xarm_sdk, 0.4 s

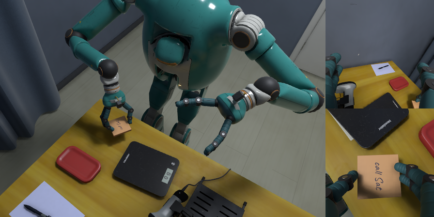R 408 -55 73, 29 36 -89, 85 -52 6, 67, tips 0 -47 146, 12 33 147, -12 42 147. L 471 265 396, 84 -51 -18, -49 -86 17, 126, tips 0 75 145, 12 -74 147, -12 -74 147. Camera 875 361 963, -56 -27 -78, -51 85 7
right.set_servo_cartesian([407.8, -55.3, 72.6, 175.9, -27.3, 60.2])
right.set_gripper_position(451)
right.move_thumb(0.0, -46.5, 145.8)
right.move_index(11.5, 32.9, 146.6)
right.move_middle(-11.5, 42.0, 146.7)
left.set_servo_cartesian([470.9, 264.7, 395.8, 136.8, -75.8, 12.8])
left.set_gripper_position(850)
left.move_thumb(0.0, 75.2, 145.4)
left.move_index(11.5, -74.1, 146.5)
left.move_middle(-11.5, -74.1, 146.5)

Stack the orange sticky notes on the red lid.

right.set_servo_cartesian([461.2, -67.4, 78.5, 175.8, -27.0, 42.7])
right.set_gripper_position(350)
right.move_thumb(0.0, -40.2, 145.7)
right.move_index(11.5, 33.0, 146.6)
right.move_middle(-11.5, 33.0, 145.8)
left.set_servo_cartesian([471.0, 264.8, 395.4, 136.8, -75.8, 12.8])
